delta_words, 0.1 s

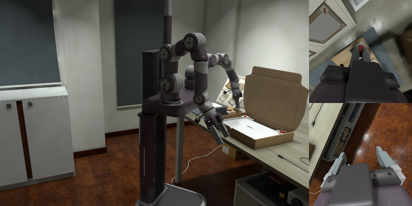R 340 502 1143, 47 83 -31, -53 -1 -85, 93. L 694 594 2002, 20 98 -7, -37 1 -93, 12. Base. Camera 662, 0 27 96, 100 -1 0

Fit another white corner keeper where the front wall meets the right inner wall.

R right 0 tipaway 0 L left 16 up 41 away 1 ccw 1 close 3
